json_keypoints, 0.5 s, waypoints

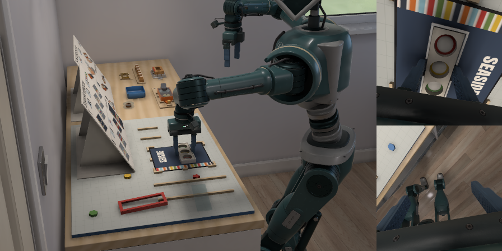R 371 -190 258, 0 0 -100, 0 -100 0, 110. L 410 202 30, 0 0 -100, 82 57 0, 50. Base. Camera -264 1711 871, 37 -84 -41, -92 -39 -2
{"right": {"points": [370.7, -189.9, 377.6, 370.7, -124.9, 257.6, 370.7, -254.9, 257.6]}, "left": {"points": [410.7, 202.6, 150.4, 438.8, 222.3, 30.2, 381.6, 182.5, 30.5]}, "base": [0.0, 0.0, 0.000]}

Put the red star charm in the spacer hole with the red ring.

{"right": {"points": [370.7, -189.9, 377.7, 370.7, -124.9, 257.7, 370.7, -254.9, 257.7]}, "left": {"points": [401.3, 215.9, 180.1, 429.8, 235.1, 59.9, 371.8, 196.4, 60.2]}, "base": [-0.1, 0.1, 0.000]}
